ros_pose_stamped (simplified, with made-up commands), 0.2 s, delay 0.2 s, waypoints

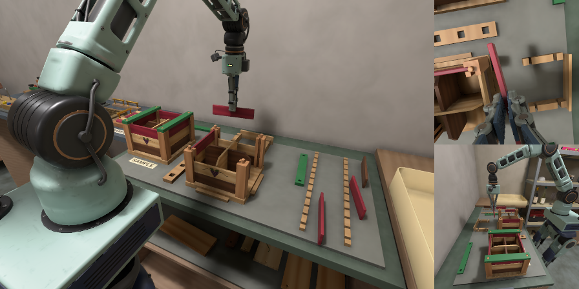R 599 -44 229, 0 0 -100, 99 10 0, 6. Base. Camera -140 -348 496, 78 40 -48, 45 -90 -1
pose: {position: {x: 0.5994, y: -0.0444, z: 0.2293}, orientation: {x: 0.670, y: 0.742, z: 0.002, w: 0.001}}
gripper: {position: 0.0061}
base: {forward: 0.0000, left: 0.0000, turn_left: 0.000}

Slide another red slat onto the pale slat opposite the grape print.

pose: {position: {x: 0.5642, y: -0.0721, z: 0.2293}, orientation: {x: 0.693, y: 0.721, z: 0.002, w: 0.001}}
gripper: {position: 0.0041}
base: {forward: -0.0001, left: -0.0002, turn_left: 0.000}
